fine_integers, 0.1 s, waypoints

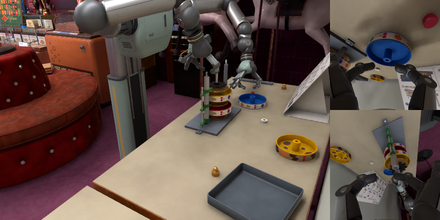R 494 -172 1064, 13 40 -91, -95 30 0, 34, tips 0 -26 129, 23 102 129, 0 25 130, -23 102 130. L 544 198 870, 30 -42 -86, 68 73 -12, 42, tips 0 31 129, 23 -102 129, 0 -29 130, -23 -99 132. Base. Camera 942 -1075 1385, -54 73 -43, 82 57 -6
49448,-17229,106446,-16358,22391,3532,3365,0,-2634,12925,2303,10179,12949,0,2501,13044,-2303,10175,12960,54429,19763,87017,9368,24932,-4134,4151,0,3050,12883,2303,-10245,12911,0,-2871,13036,-2303,-9885,13248,0,0,0

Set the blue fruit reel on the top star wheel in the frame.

53926,-24933,102338,-22977,18342,2199,3381,0,-2621,12933,2303,10133,13026,0,2605,13040,-2303,10238,12897,54481,19750,87006,9368,24936,-4138,4198,0,3088,12869,2303,-10216,12913,0,-2965,13042,-2303,-10286,12866,5,45,4
